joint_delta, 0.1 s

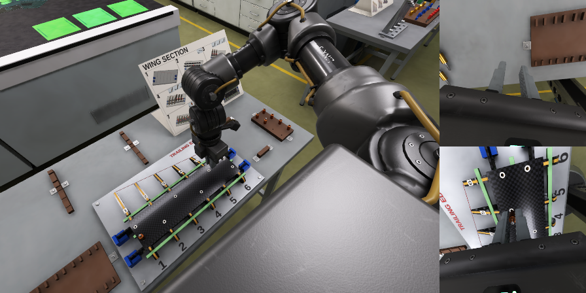R joints 92 39 -115 121 -69 -10 76, 422 -265 944, -1 -1 -100, -100 -7 1, 11. L joints 95 72 -110 123 -76 -7 -57, 371 448 973, 0 0 -100, -29 -96 0, 26. Torso joints 831. Base. Camera 108 -47 1519, 48 -39 -79, -63 -78 0

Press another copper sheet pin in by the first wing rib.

R496409510497498503587489 L501501501501499501500500 T499
